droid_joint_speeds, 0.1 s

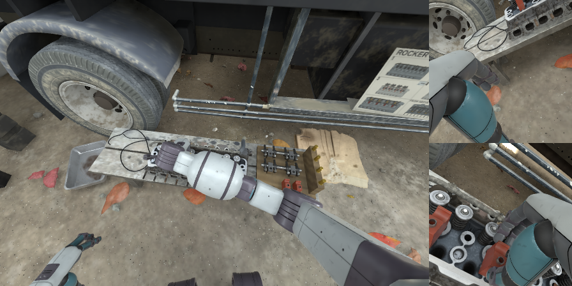R joints 66 11 -62 97 -6 -92 76, 675 105 476, 0 0 -100, 96 -27 0, 43, tips 22 25 153, 34 89 155, 9 89 154. L joints -28 31 25 135 30 -37 10, 282 423 493, 0 0 -100, -100 0 0, 119, tips 21 13 152, 30 -130 154, 6 -130 154. Torso joints 252. Base. Head -6 55. Camera 258 -7 1188, 57 -6 -82, -10 -100 0

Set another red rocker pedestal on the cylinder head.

[-0.01, 0.00, 0.00, -0.01, 0.00, 0.01, 0.00, 0.77, -0.008, -0.091, 0.030, 0.005, 0.056, 0.014, 0.000, 0.046, 0.016, 0.00, 0.00, 0.00, 0.00, 0.00, 0.00, 0.00, 0.00, 0.000, 0.000, 0.000, 0.000, 0.000, 0.000, 0.000, 0.000, 0.000, 0.000, 0.000, 0.000, 0.00, 0.00, 0.00]
